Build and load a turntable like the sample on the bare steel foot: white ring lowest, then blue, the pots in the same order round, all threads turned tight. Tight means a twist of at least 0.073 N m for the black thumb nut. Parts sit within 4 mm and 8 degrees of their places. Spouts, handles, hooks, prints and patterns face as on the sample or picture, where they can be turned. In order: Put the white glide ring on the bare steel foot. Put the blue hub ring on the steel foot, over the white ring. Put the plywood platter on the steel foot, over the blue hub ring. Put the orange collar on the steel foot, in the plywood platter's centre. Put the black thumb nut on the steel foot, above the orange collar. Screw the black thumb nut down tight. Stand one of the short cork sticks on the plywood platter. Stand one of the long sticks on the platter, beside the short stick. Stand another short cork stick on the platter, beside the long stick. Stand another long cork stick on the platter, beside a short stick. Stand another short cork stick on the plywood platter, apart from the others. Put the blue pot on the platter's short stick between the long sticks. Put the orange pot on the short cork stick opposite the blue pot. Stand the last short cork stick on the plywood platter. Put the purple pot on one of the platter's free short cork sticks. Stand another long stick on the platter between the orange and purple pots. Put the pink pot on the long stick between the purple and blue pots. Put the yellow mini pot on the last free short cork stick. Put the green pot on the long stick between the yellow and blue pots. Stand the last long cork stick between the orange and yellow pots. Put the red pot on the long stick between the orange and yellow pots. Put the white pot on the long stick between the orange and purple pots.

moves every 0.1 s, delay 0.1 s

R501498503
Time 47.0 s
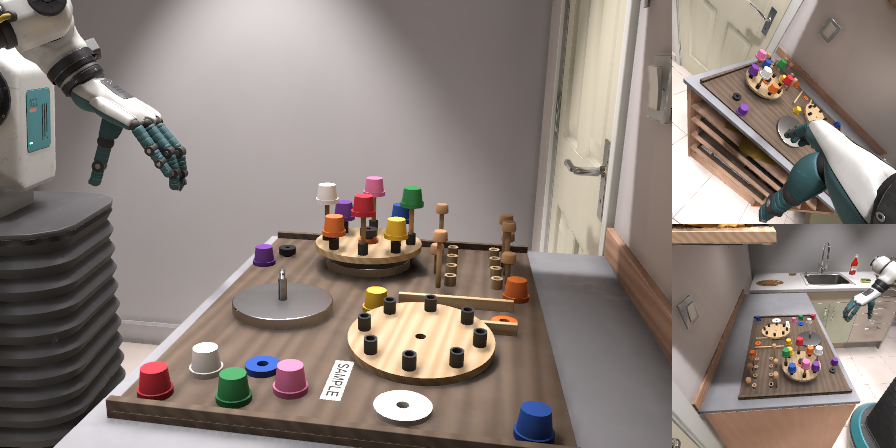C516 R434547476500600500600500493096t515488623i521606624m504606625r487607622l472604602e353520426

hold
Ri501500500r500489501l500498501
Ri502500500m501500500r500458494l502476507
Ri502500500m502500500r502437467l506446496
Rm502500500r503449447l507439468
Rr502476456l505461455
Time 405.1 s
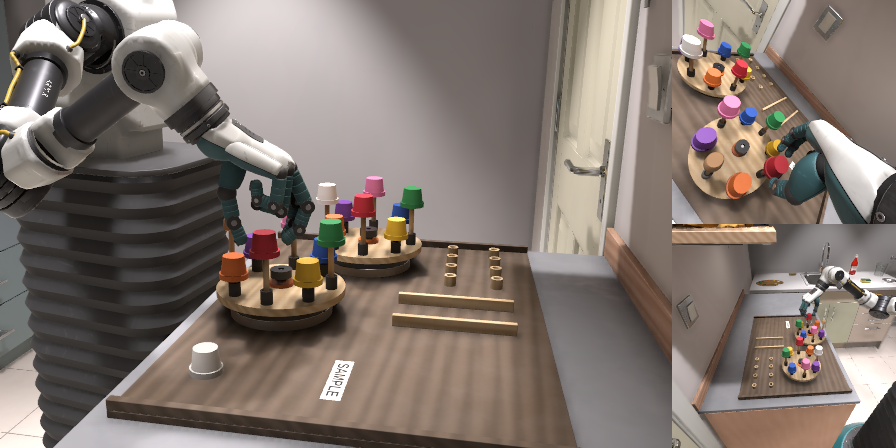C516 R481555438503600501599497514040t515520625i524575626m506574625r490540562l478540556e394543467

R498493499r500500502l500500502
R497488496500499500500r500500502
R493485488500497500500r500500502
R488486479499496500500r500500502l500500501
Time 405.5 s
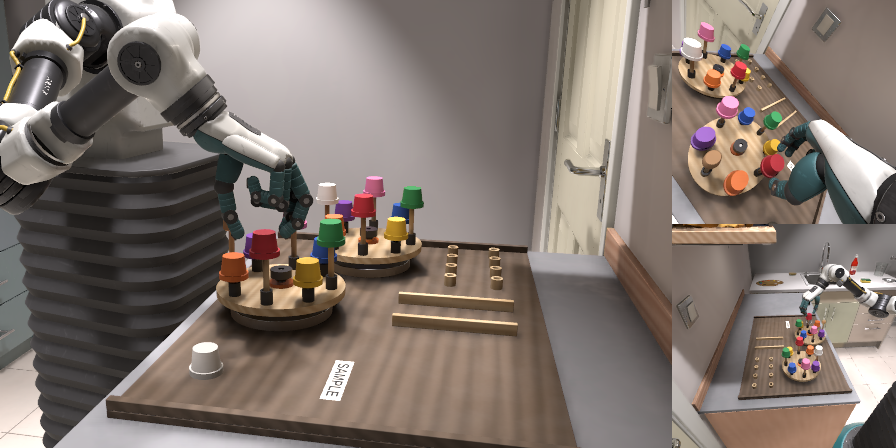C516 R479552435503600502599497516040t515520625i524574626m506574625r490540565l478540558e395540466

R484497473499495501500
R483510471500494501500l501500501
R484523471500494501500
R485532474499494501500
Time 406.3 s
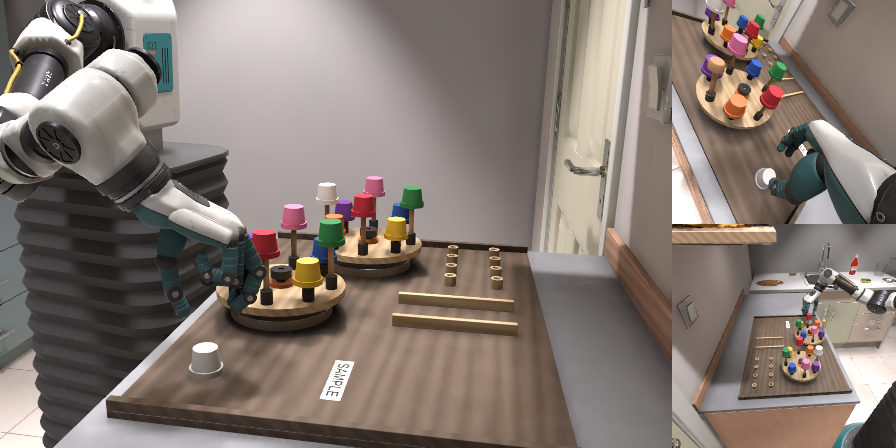C516 R468570413501600501595499530040t515520625i524574626m506574625r490540566l478539560e398537465

R497505498499499501500
R499500501
hold
hold
hold
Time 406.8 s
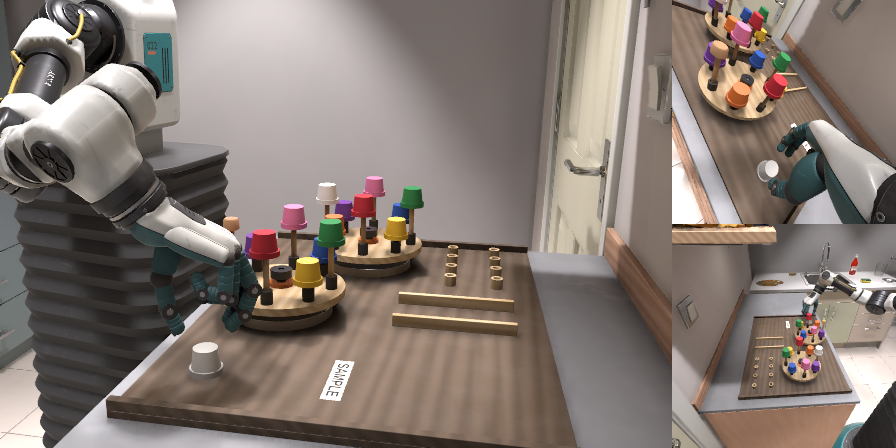C516 R467572412500600500595500531040t515520625i524574626m506574625r490540566l478539560e399537465

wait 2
R499504502
R499511502499500499500
R499514501
R499512501
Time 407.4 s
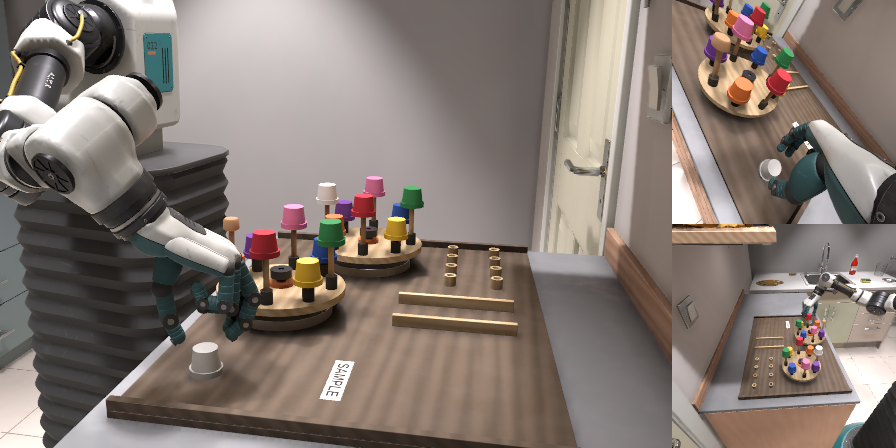C516 R467576412501600500595499531040t515520625i524574626m506574625r490540566l478539560e398538465

R500509502
R500507502t500506500i500493499m500495500
R499504502
R499501502i500493500m500495500
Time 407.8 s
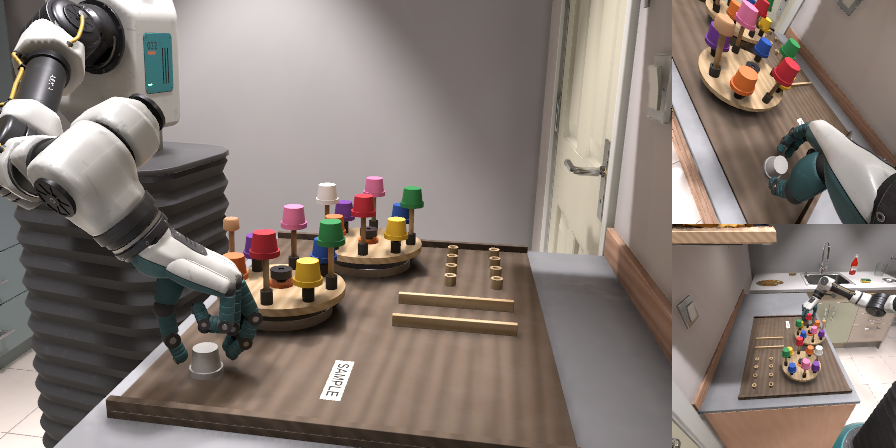C516 R467580412501600500595499531031t515524625i524569625m506571625r490540566l478539560e399539466

R499499502t500505500i500495500m500495500
Rt500504500i500495500m500495500
Rt500500499i500499500m500495500
Rt500502500i499499500m500499500
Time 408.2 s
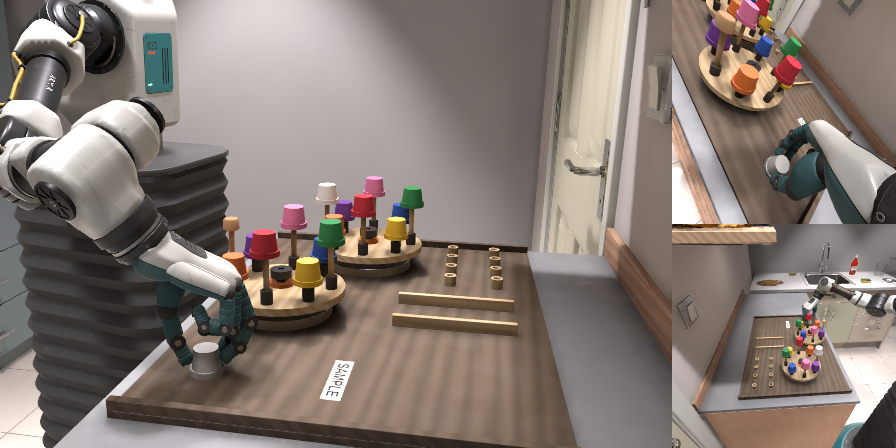C516 R467580412501600500595499531025t515525625i524565626m506566625r490540566l478539560e399540466

Rt501507498i499497499m500499499r500500499l500500499
Rt501509498r500500497l501500497
Rt500507498
Rt500506499m500498499r500500497
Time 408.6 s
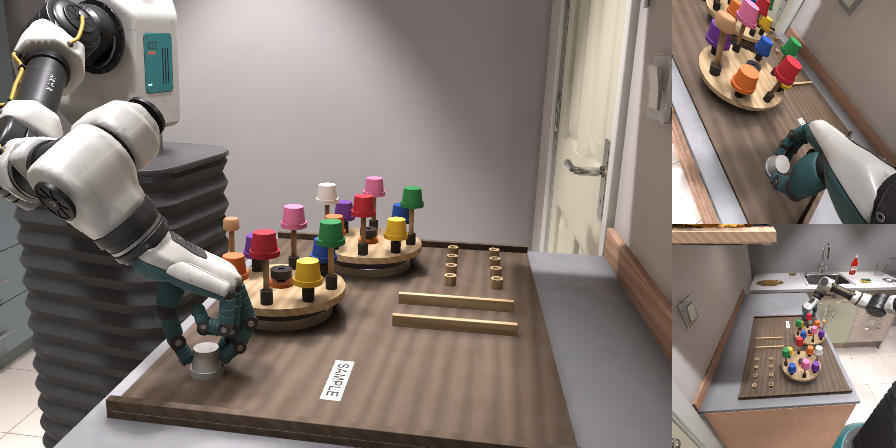C516 R467580412501600500595499531024t515527624i524566626m506567625r490540564l479539557e399540466

R499497502i499496499r500500497l500501498
R500492503m500497499
R500484506499499499500r500501498l500501498
R500472512499496499500r500501498l500501498
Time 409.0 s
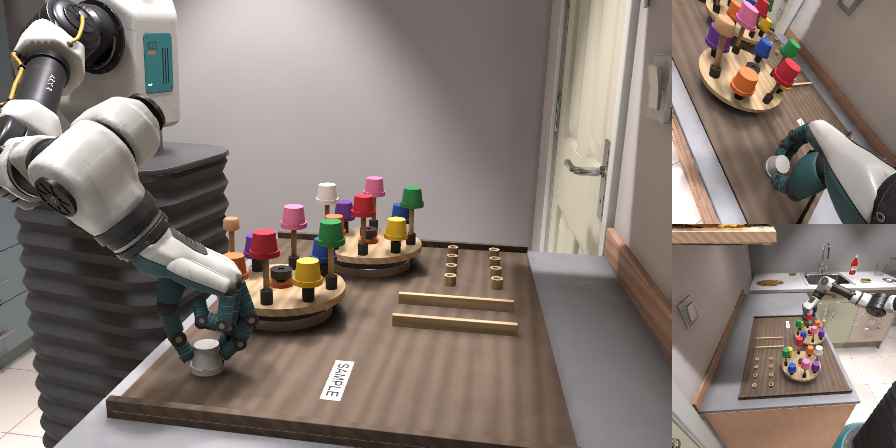C516 R468577413501600499595499532024t515527624i524565625m506566625r490540561l479540555e397539466

R499462519500494500500
R499455526500492500500i500496499r500501499
R499454532500490500500t501507498r500501499
R499457536501488500500t501508498r500501499l500500499
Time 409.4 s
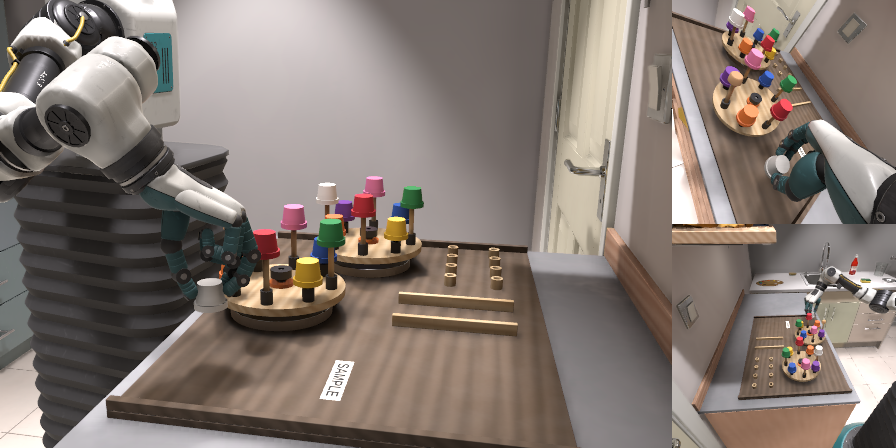C516 R468560423501600499590499543024t515527624i524565625m506566625r490541559l478541554e392535463

R500462540501487500500r500501498
R500470546501485501500
R500478550501484501500
R500486549501484500500
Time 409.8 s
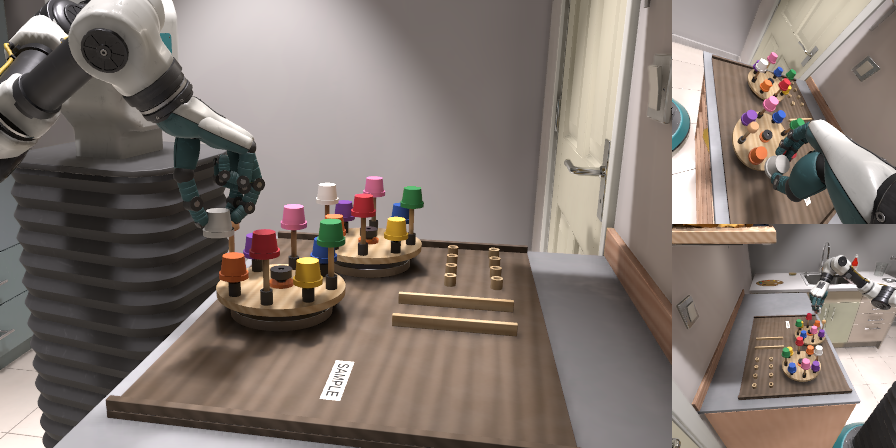C516 R468547442501600499579500561024t515527624i524565625m506566625r490542558l478541553e389532462

R500492545500485500500
R501496533501489500500
R501498521501493500500
R500499510
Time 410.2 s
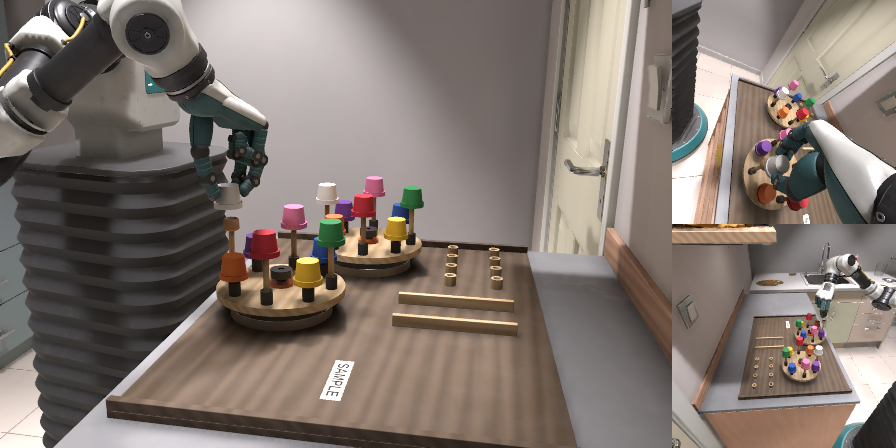C516 R468545456501600500567500574024t515527624i524565625m506566625r490542557l478541553e389534463

hold
hold
hold
hold
hold
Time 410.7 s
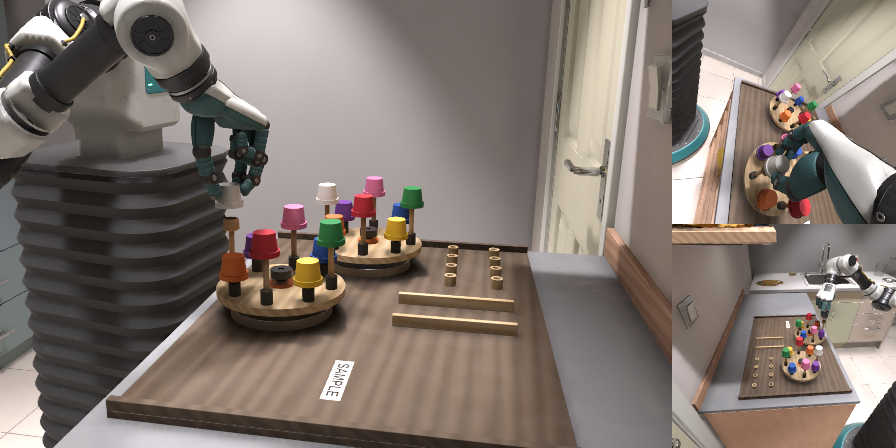C516 R468546457501600500567500574024t515527624i524565625m506566625r490542557l478541553e389534463

hold
R500502502
R500506502
R500510501
R500512501
R500513501
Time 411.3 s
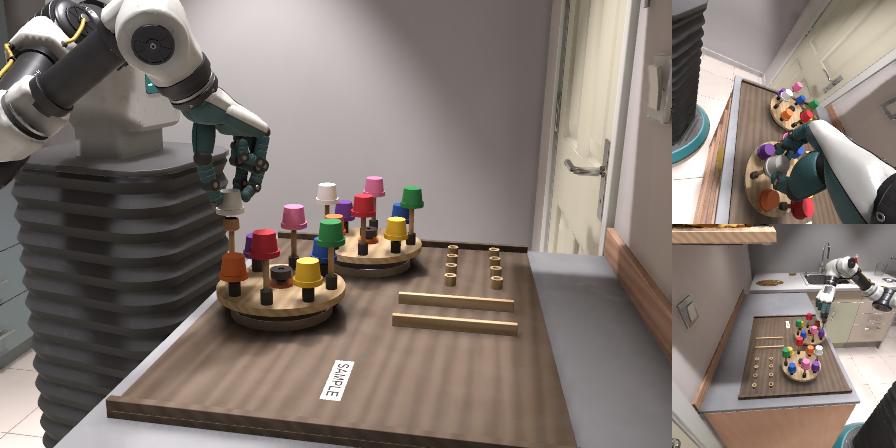C516 R468550457501600500567500574024t515527624i524565625m506566625r490542557l478541553e388536464

R500511502
R499508502
R499505501
R500503501
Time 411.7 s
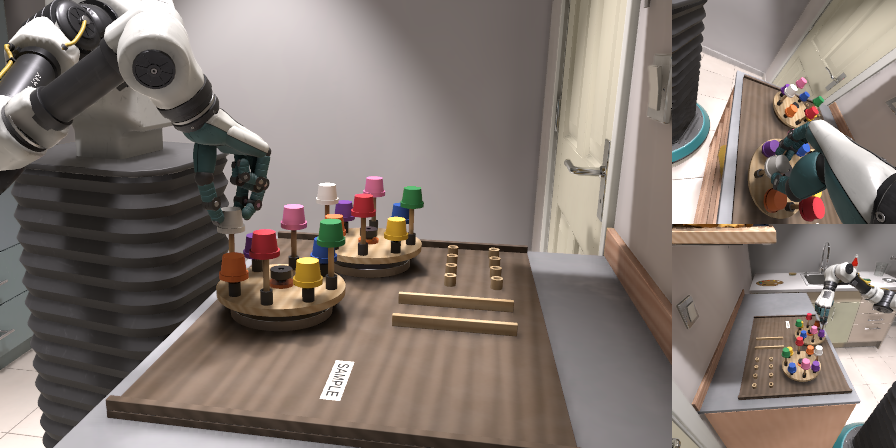C516 R468555457501600500567499574024t515527624i524565625m506566625r490542557l478541553e386537464

R500501501t501505499
Rt500502500i500499500m500499500
Rt500499500i500501500m500501500
R500497502t500497500i500503500m500503500
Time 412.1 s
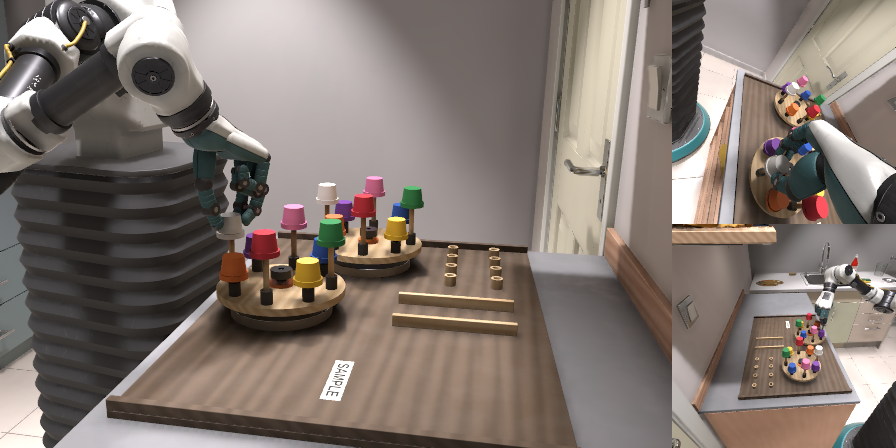C516 R468556457501600500567499574025t515526624i524566626m506566625r490542557l478541553e386538464

Rt500495500i500505500m500505500
Rt500493500i500508500m500507500r500498503l500500502
Rt500496500m500505500r500497504
Rr500499506l501498505
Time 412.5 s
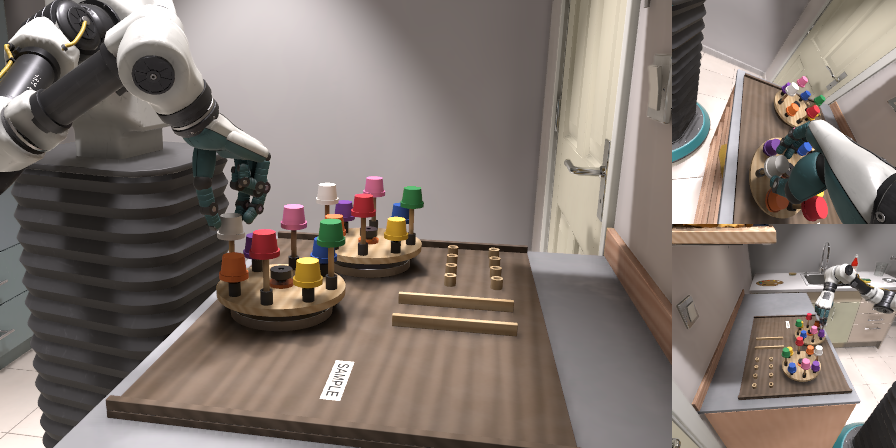C516 R468555457501600500567500574037t514521624i524572626m506573625r490541559l478541554e386538464

R500497501i499501500r500500504l501499504
R500492502r500501503l501499504
R500485505r500500502l500500502
R499477514r500500502
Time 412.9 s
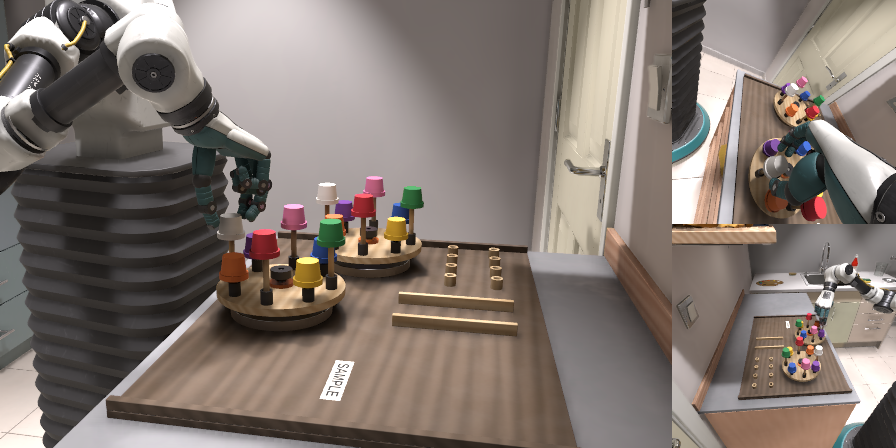C516 R468553457501600500567499574040t514520624i523574626m507574625r490540564l479539558e387537464

R497471523t501494500i500505500m500506500l500500501
R496471531t501484500i500515500m500515500
R496475535
R497483530t500490500
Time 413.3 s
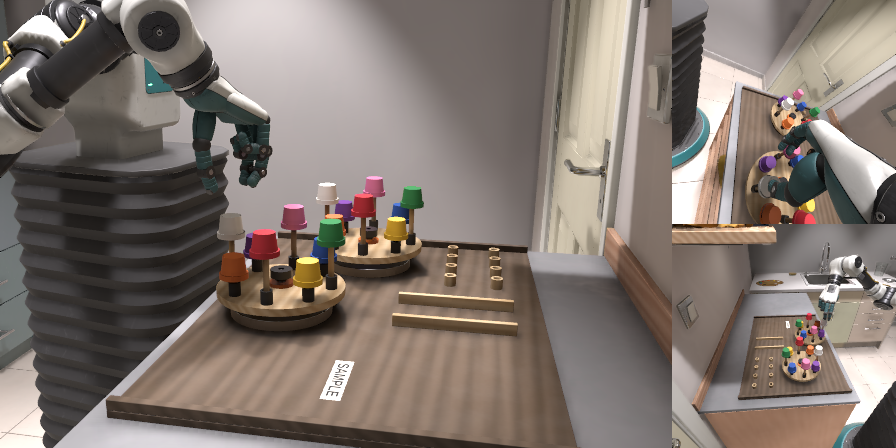C516 R467542467501600499567500574059t515510625i523584626m507584625r490540566l479539560e385532462

R498490520501500501500
R499495510
R500498503500500500500
hold
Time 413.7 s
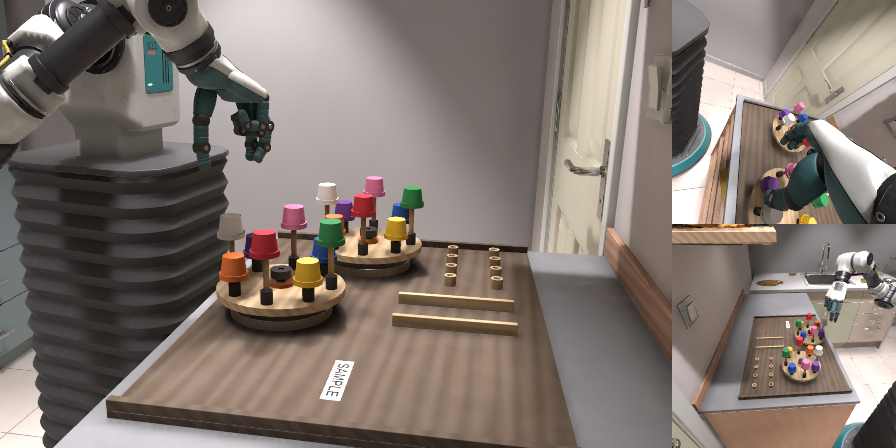C516 R466539474500600500567500574070t515504624i523589626m507589625r490540566l479539560e385532462

hold
R500498502
hold
hold
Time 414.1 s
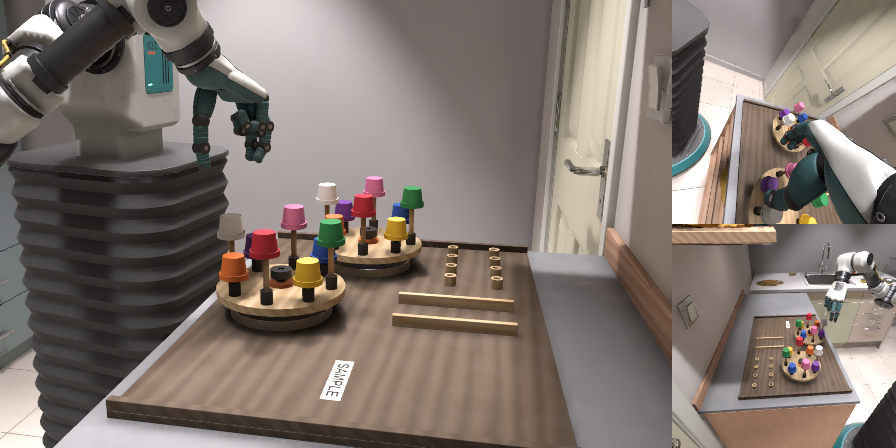C516 R466539474500600500567500574070t515504624i523589626m507589625r490540566l479539560e385532462

hold
hold
hold
hold
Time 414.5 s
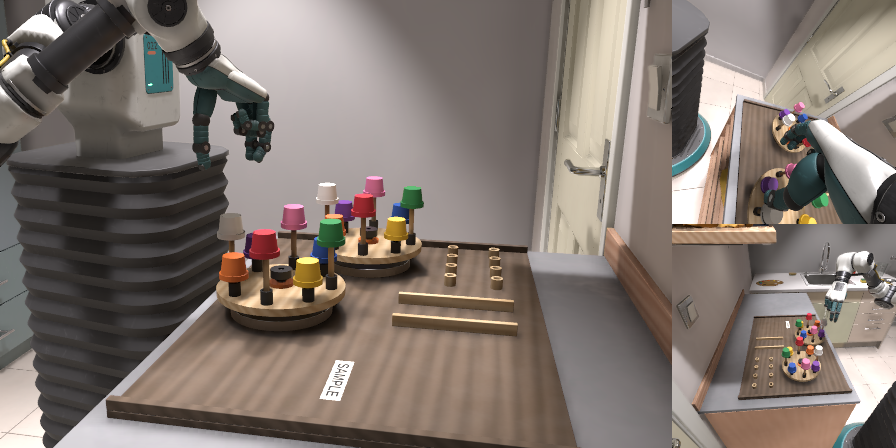C516 R466539474500600500567500574070t515504624i523589626m507589625r490540566l479539560e385532462

done
